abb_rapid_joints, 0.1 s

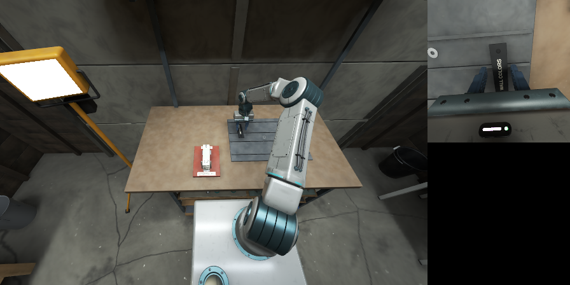R joints 26 63 36 81 -41 55 -159, 639 -45 62, -9 0 -100, -1 100 0, 45. Torso joints 553. Base. Camera -3 148 795, 59 -2 -81, -3 -100 0
MoveAbsJ [25.8,63.1,35.9,81.1,-40.7,55.0,-158.9], vmax, fine, tool0;
g_MoveTo 45.0;
Set_torso [553.1];
Set_base [0.0,0.0,0.0];

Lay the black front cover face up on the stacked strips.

MoveAbsJ [26.3,62.5,35.3,84.4,-41.4,52.5,-157.5], vmax, fine, tool0;
